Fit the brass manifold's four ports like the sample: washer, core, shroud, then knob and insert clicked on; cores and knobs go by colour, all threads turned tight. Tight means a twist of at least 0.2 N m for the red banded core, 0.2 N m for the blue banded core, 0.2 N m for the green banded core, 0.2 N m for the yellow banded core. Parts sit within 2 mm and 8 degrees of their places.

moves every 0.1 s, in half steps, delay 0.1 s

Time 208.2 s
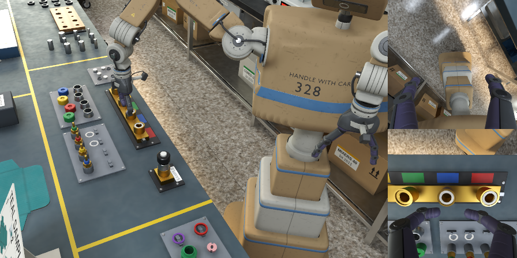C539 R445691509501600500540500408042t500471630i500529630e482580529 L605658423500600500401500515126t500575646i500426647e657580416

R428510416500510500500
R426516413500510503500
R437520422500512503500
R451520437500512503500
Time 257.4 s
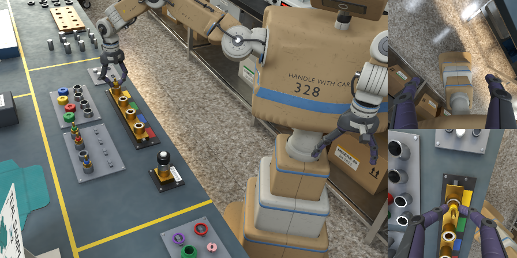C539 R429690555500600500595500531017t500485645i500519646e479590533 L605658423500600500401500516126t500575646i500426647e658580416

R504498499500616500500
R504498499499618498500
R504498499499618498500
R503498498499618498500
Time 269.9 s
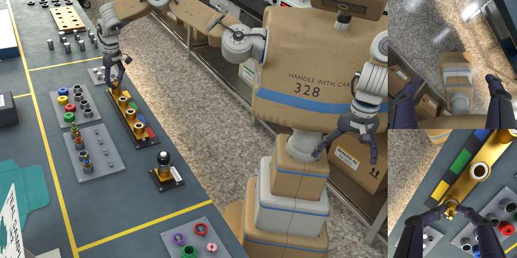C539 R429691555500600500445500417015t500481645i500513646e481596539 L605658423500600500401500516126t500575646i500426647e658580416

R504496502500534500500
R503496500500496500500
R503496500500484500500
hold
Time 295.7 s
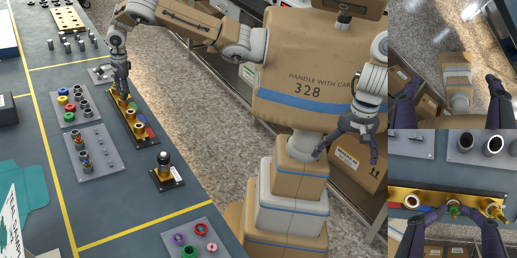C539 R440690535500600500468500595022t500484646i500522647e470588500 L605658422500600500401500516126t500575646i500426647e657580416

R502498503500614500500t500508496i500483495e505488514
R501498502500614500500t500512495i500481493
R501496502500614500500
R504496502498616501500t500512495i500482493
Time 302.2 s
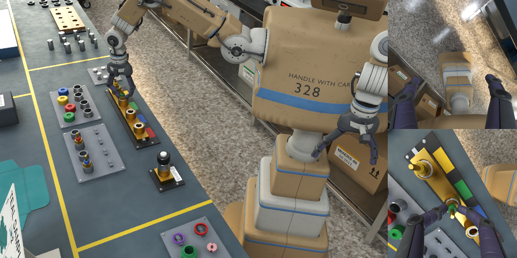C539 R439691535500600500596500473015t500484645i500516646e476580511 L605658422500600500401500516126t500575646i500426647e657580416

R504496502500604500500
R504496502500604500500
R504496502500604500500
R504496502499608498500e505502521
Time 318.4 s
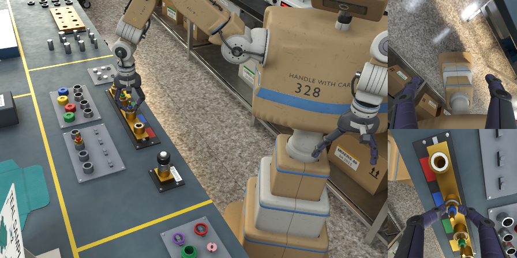C539 R449691516501600500401501485017t500483646i500516646e481572508 L605658422500600500401500516126t500575646i500426647e657580416

R501498502498498501500t500510496i500487495
R501498502498496501500t500503499i500496499
R501498502500496500500t500499500i500501500
R501498502500488500500t500497500i500503500
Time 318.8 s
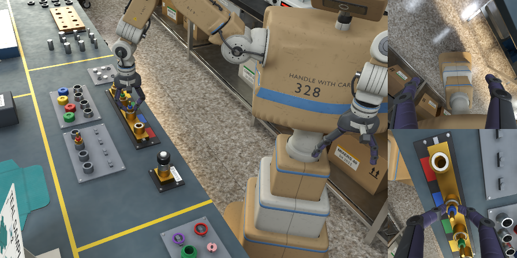C539 R449691516500600500402500483018t500482646i500517646e481572508 L605658423500600500401500516126t500575646i500426647e657580416

R504498502500452500500t500496500i500504500
R504498502500412500500i500504500e494504475
R503496500500394500500
R503496500500390500500
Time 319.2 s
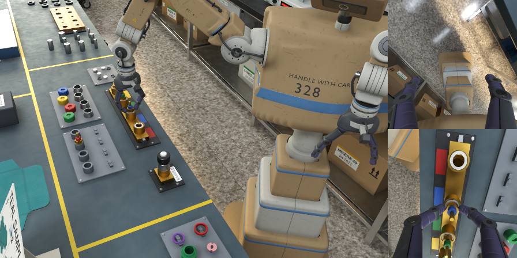C539 R449691516501600500419501441026t500478646i500520646e480572506 L605658423500600500401500516126t500575646i500426647e657580416

R504496502498384501500i500502500
R504496502498386501500t500499500e493508470
R502496503500384500500
R503498500500384500500
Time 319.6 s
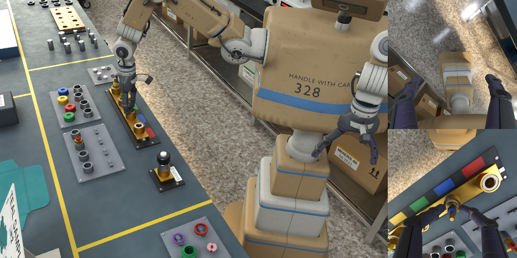C539 R450691516500600500503500400029t500477646i500522646e479573498 L605658423500600500401500516126t500575646i500426647e657580416

R503496500500384500500
R502496503500384500500
R501496502500386500500e493514473
R503496500500382500500
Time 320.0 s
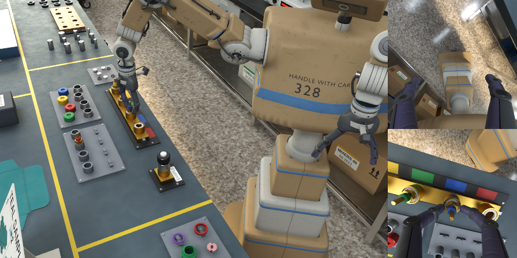C539 R450691516500600500571500430029t500477646i500522646e478574495 L605658423500600500401500516126t500575646i500426647e657580416

R503496500498384501500
R501496502498388501500e492516479
R502496503500386500500
R504498502500384500500
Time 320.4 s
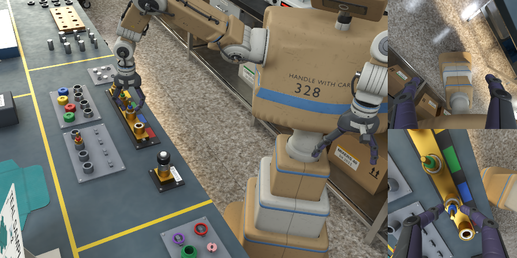C539 R449690516500600500599500511029t500477646i500522646e477577489 L605658423500600500401500515126t500575646i500426647e657580416

R504498502500386500500
R502496503500386500500e495518479
R501496502498386501500
R503496500498386501500
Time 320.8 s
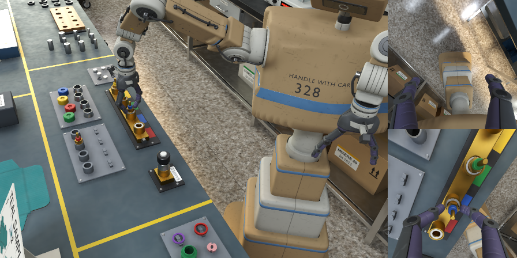C539 R449690516500600500546500589029t500477646i500522646e475581484 L605658422500600500401500516126t500575646i500426647e657580416

R504496502500386500500
R504496502500384500500e493522480
R501498502499386498500
R501498502500386500500
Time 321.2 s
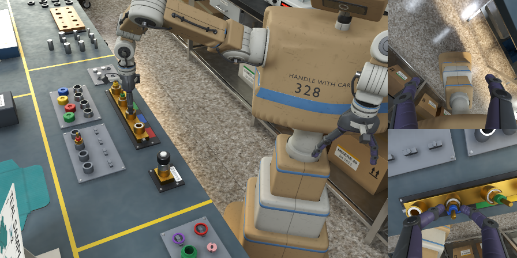C539 R450690516500600500461500592029t500477646i500522646e474585480 L605658422500600500401500515126t500575646i500426647e657580416

R501496502498386501500
R503496500500394500500e496520488
R504496502500434500500
hold
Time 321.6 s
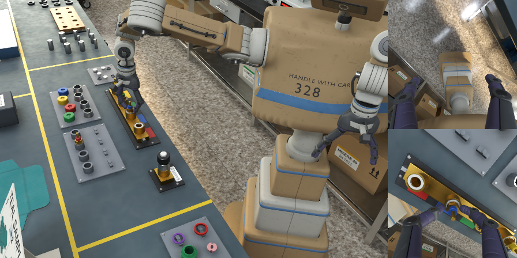C539 R450690515500600500410500544029t500477646i500522646e474588477 L605658423500600500401500516126t500575646i500426647e657580416

hold
hold
Rt500504500i500496500
hold
R501498502500504500500t500504500
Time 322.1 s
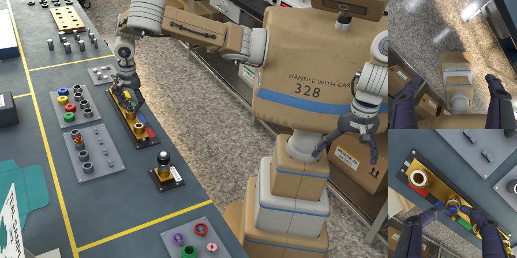C539 R450690516500600500410500543025t500480646i500521646e474588477 L605658422500600500401500516126t500575646i500426647e657580416

R501498502500512500500t500504500i500501500
R504496502500548500500t500504500
R504496502500588500500t500502499i500496499
R501496502500606500500t500505498i500489497e501490512
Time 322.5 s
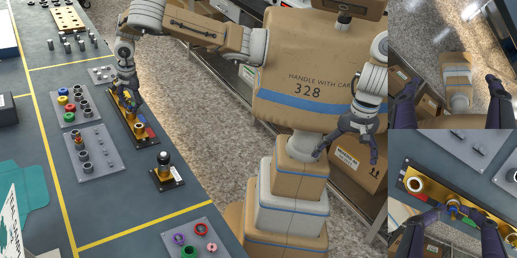C539 R450690516500600500431500572022t500483646i500521646e474586479 L605658422500600500401500516126t500575646i500426647e657580416

R501496502500614500500t500509496i500482494
R501498502500614500500t500511496i500482493
R503496500501616502500t500512495i500482493
R503496500501616502500
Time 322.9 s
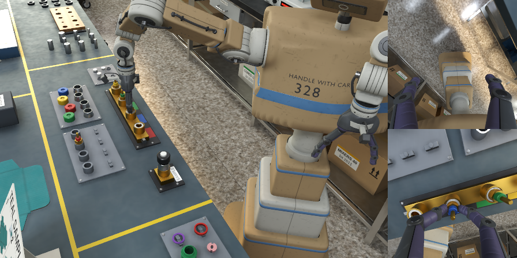C539 R449690516500600500511500599017t500484645i500517646e475582482 L605658423500600500401500516126t500575646i500426647e657580416

R503496500500614500500e503488515
R504496502500612500500t500511496
R504496502500612500500
R504496502500614500500
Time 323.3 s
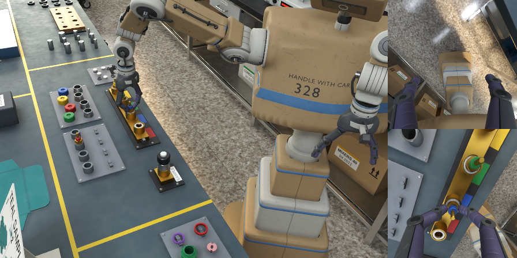C539 R449690516500600500576500565017t500484645i500517646e476580485 L605658422500600500401500516126t500575646i500426647e657580416

R504496502500614500500e503490515
R503496500500616500500
R503496500500614500500
R503496500500616500500
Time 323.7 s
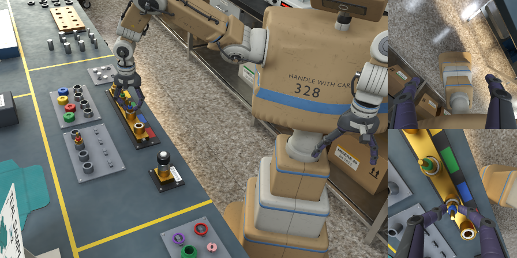C539 R449690516500600500599500484017t500483645i500517646e477577490 L605658422500600500401500516126t500575646i500426647e658580416

R503496500500616500500e503492518
R503496500500614500500
R503496500500616500500
R503496500500614500500
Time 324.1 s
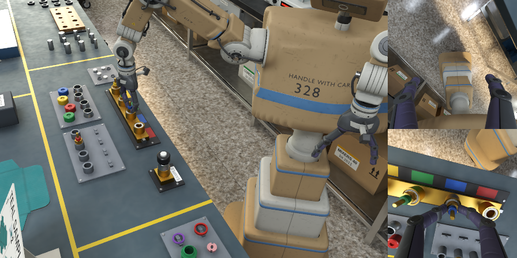C539 R449690516500600500551500414017t500483645i500517646e478574495 L605658422500600500401500515126t500575646i500426647e658580416

R503496500500614500500e504496522
R503496500500614500500
R503496500500614500500
R503496500498616501500e502498526
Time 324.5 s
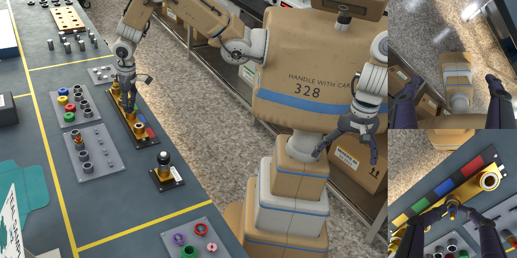C539 R450691516500600501466501406017t500483645i500517646e480572500 L605658422500600500401500516126t500575646i500426647e658580416

R503496500498614501500
R503496500500614500500
R503496500500608500500
R501496502500566500500e500502510
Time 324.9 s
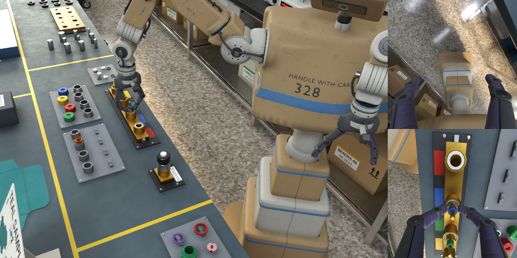C539 R450691516500600500404500473017t500483645i500517646e481571508 L605658423500600500401500516126t500575646i500426647e658580416

R501496502500524500500
hold
hold
Rt500509497i500488496
R503496500498498501500t500503499i500496499
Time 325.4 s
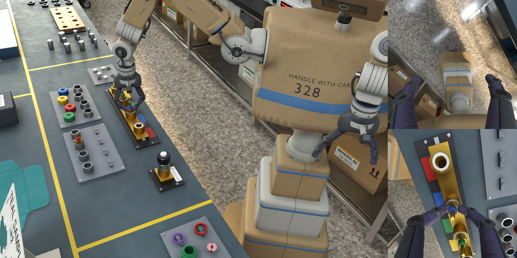C539 R450691516501600500401501483017t500483645i500517646e481571508 L605658423500600500401500515126t500575646i500426647e657580416

R503496500498496501500t500499500i500501500
R501496502500486500500t500497500i500503500
R501496502500450500500t500496500i500504500
R503498500500412500500
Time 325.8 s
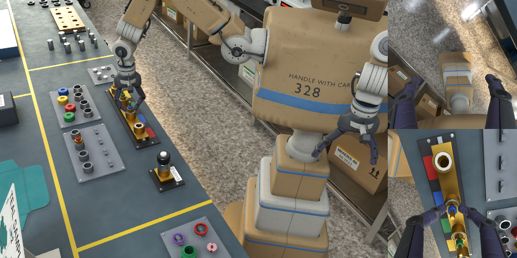C539 R449690515500600500406500465023t500480646i500520646e481571507 L605658422500600500401500516126t500575646i500426647e657580416

R502498503500392500500i500501500
R502496503500386500500t500498500i500501500e492506469
R502496503498384501500
R503498500498384501500i500501500
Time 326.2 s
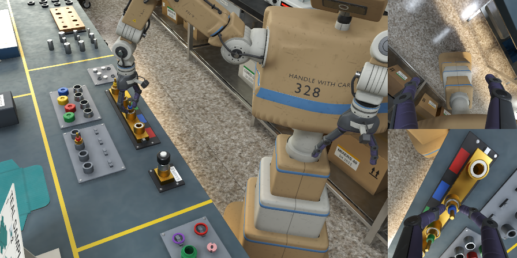C539 R450690516500600500465500406027t500478646i500521646e480572501 L605658422500600500401500516126t500575646i500426647e657580416

R503498500500384500500t500499500
R503496500500382500500i500501500e493512468
R503496500500380500500
R502496503500382500500
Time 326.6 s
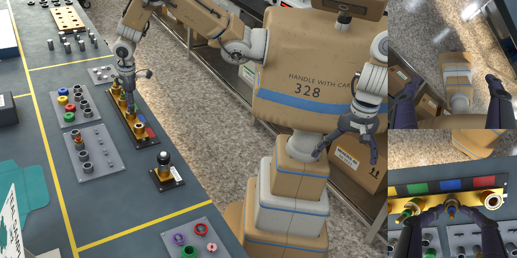C539 R450690516500600500540500408029t500477646i500522646e479574497 L605658423500600500401500516126t500575646i500426647e657580416

R501496502498382501500
R503496500498384501500e492514476
R504496502500380500500
R504498502500382500500
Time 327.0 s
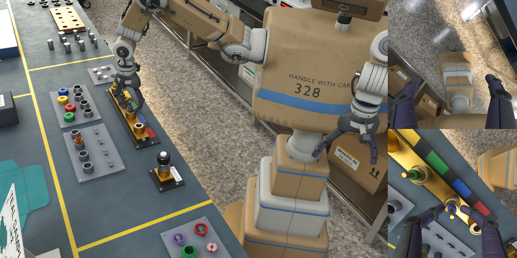C539 R450690516500600500597500474029t500477646i500523646e478576491 L605658423500600500401500515126t500575646i500426647e657580416

R501498502500382500500
R501496502498384501500e492518476
R504496502498384501500
R504498502500384500500
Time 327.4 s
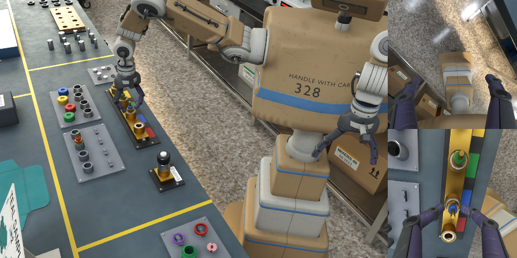C539 R450690516500600500573500568029t500477646i500523646e476580485 L605658422500600500401500515126t500575646i500426647e657580416

R504498502500384500500
R502496503500382500500
R501496502500384500500e494522482
R501496502498380501500
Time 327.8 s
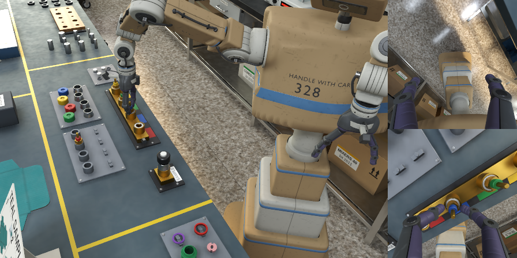C539 R450690516500600501505499600029t500477646i500523646e475582483 L605658423500600500401500516126t500575646i500426647e657580416

R504496502498382501500
R504498502500384500500
R501498502500382500500e494524482
R501496502499392498500
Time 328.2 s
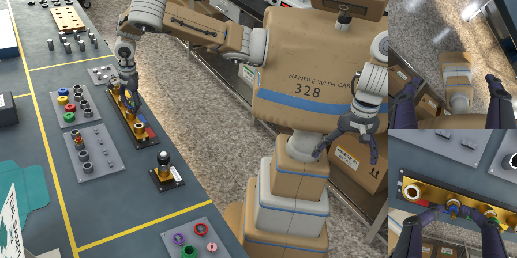C539 R450690516500600500418500557029t500477646i500523646e474587478 L605658423500600500401500516126t500575646i500426647e657580416

R502496503499432498500
R504498502500478500500
hold
hold
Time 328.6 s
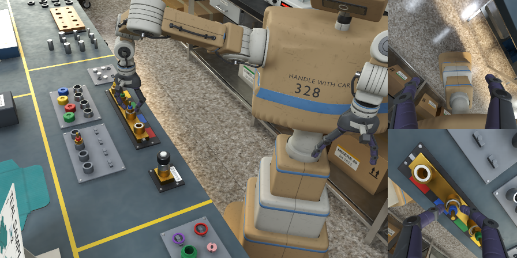C539 R450690516500600500405500530029t500477646i500523646e474589477 L605658423500600500401500516126t500575646i500426647e657580416

R501496502t500504500i500496500
hold
R501496502498504501500t500504500i500496500
R504496502498514501500t500504500i500501500
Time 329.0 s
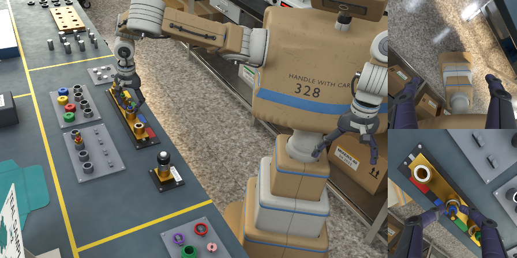C539 R449690516500600500405500531024t500480646i500521647e474589477 L605658422500600500401500515126t500575646i500426647e657580416

R504496502500550500500t500502500i500501500
R503498500500588500500t500504499i500492498
R501498502500608500500t500508497i500484495e503488510
R501496502500614500500t500512495i500479492
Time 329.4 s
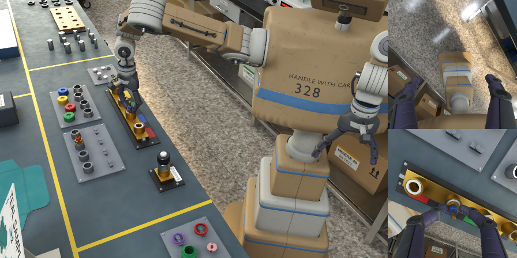C539 R450690516500600500430500571020t500483646i500519646e474587479 L605658423500600500401500516126t500575646i500426647e657580416

R504496502500618500500
R504496502500618500500t500512496
R504496502500616500500e502486513
R504496502500618500500i500482493
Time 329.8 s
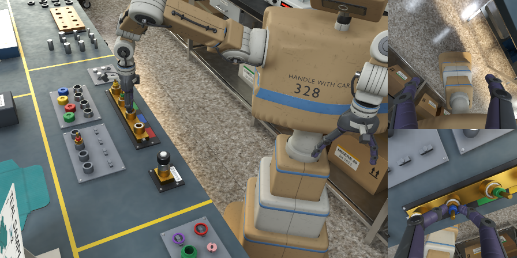C539 R449690516500600500511500599017t500484645i500517646e475583482 L605658423500600500401500516126t500575646i500426647e658580416

R504496502502616499500t500511495
R504496502502616499500
R506496501500618500500e505488516
R506496501500618500500
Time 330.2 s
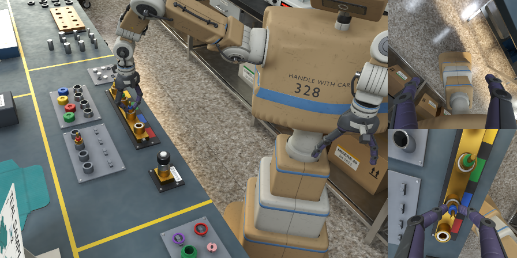C539 R449691516500600500589500545017t500484645i500517646e476579487 L605658423500600500401500516126t500575646i500426647e658580416

R504496499500620500500
R503496500500618500500
R503496500500616500500e503492518
R503496500500618500500
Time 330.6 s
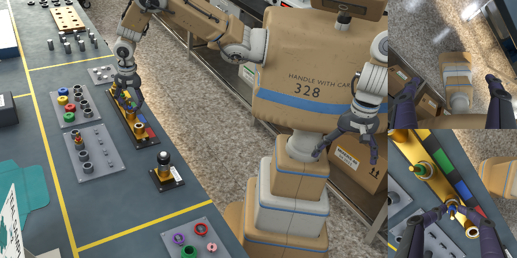C539 R450691516500600500590500457017t500483645i500516646e478576492 L605658423500600500401500515126t500575646i500426647e658580416

R503496500500616500500
R503496500500616500500
R503496500500616500500e503494520
R503496500500618500500
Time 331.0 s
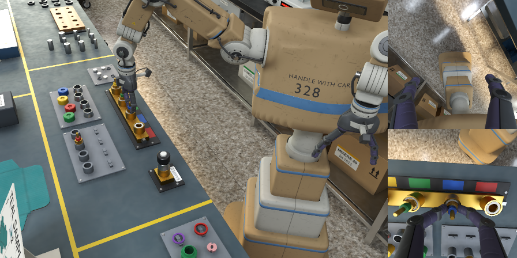C539 R450691516500600500535500406017t500483645i500516646e479574496 L605658423500600500401500515126t500575646i500426647e658580416

R503496500500620500500
R503494500498616501500e503496525
R501496502498618501500
R501496502500620500500
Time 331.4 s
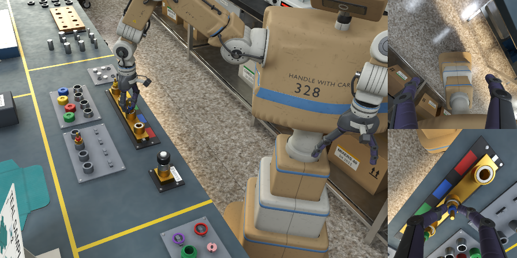C539 R450691516500600500440500420017t500483645i500516646e480572503 L605658423500600500401500516126t500575646i500426647e657580416

R501494502500618500500
R501496502500612500500e504500522
R501496502500568500500
hold
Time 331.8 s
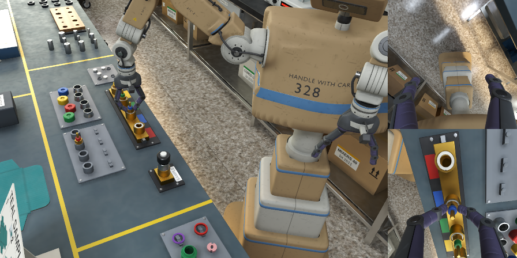C539 R450691516501600500402501482017t500483645i500516646e481572508 L605658423500600500401500515126t500575646i500426647e657580416

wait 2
Rt500506498i500491497
Rt500501500i500499500
R502494503500496500500t500498500i500502500
R504496502500486500500t500496500i500504500
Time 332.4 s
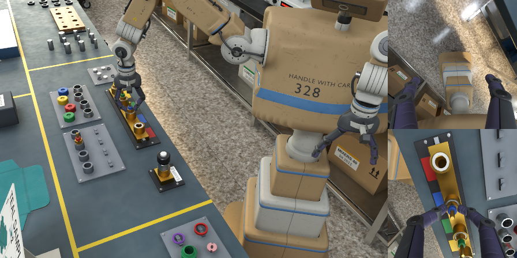C539 R450691516501600500402501483018t500482646i500517646e481572508 L605658422500600500401500516126t500575646i500426647e657580416

R503496500498452501500
R503496500498416501500
R502498503500398500500t500498500i500502500e491506472
R504498502500394500500i500502500
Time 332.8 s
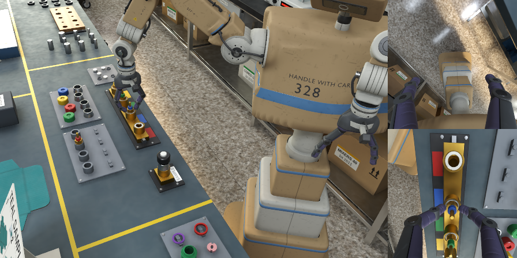C539 R450690516500600500419500441025t500479646i500521646e480572504 L605658423500600500401500516126t500575646i500426647e657580416

R503498500500388500500t500498500
R503496500500386500500
R501496502500390500500i500501500e493510473
R502498503500392500500
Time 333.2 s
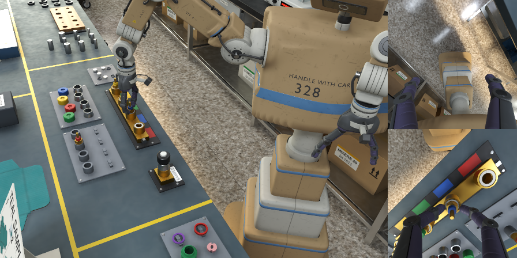C539 R450691516500600500480500402029t500477646i500522646e480572500 L605658422500600500401500516126t500575646i500426647e657580416

R504498502500388500500
R503496500498388501500e494512475
R503496500498388501500
R501498502500392500500
